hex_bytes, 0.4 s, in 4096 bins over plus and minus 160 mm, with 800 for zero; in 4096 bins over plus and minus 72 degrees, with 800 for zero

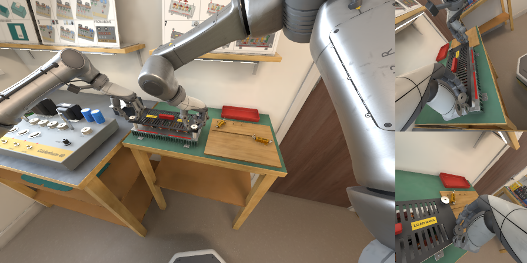R -14 322 408, 0 100 1, 91 0 42, 25, tips 15 30 134, 25 72 135, 7 72 135, -11 43 69. L -284 323 471, 0 100 0, -99 0 -17, 25, tips 15 -31 134, 26 -72 136, 7 -73 135, -11 -43 68. Base. Head -5 41. Camera 420, 0 65 76, 100 0 0

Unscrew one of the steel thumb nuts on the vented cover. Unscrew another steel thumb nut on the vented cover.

80B7FF80E802804A0AF1780883D7F58007E78008007EF8058008067F28007F7807806803A17F008067D67F180281C80380080F802800800800800800802800800
